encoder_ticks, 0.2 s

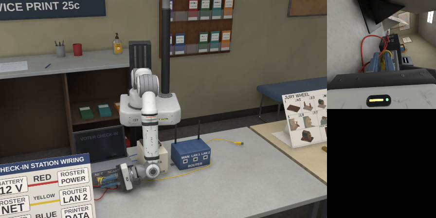R joints -2 72 93 -94 79 -97, 623 -195 53, 16 -97 -17, -12 -19 97, 15. Torso joints 576. Base. Camera 1823 -50 920, -91 9 -40, 10 100 1
2021,2862,3104,976,2946,944,15,576,0,0,2048

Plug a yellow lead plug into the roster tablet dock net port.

2022,2862,3104,975,2945,945,30,576,0,0,2048
